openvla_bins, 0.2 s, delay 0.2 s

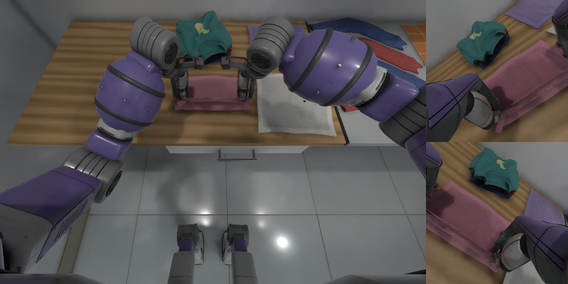R 91 -142 544, -1 63 78, 1 -78 63, 0, tips 16 44 122, 21 56 125, 4 55 125, -13 50 122. L -92 -144 546, 0 63 78, -2 78 -63, 0, tips 15 -45 122, 19 -59 126, 4 -54 125, -13 -51 121. Base. Head 0 66. Camera 1263, 0 -41 -91

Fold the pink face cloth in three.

129 123 136 118 127 127 0 128 128 128 128 128 128 128 128 128 128 128 128 128 123 136 120 127 129 0 128 128 128 128 128 128 128 128 128 128 128 128 128 128 128 128 128
